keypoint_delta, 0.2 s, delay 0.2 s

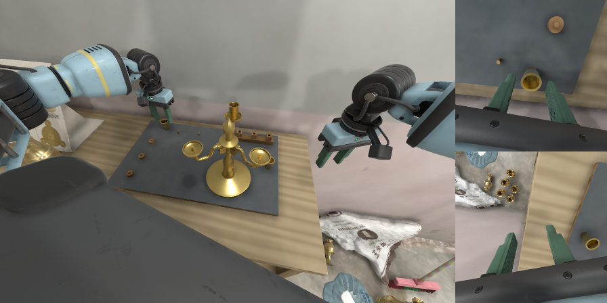R 275 371 282, 0 100 -1, -97 0 -23, 45. L -250 431 532, 0 100 0, -96 0 28, 45. Base. Head 26 50. Camera 498, 0 76 65, 100 0 0

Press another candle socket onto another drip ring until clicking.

R500500500 L500515499 B500500500
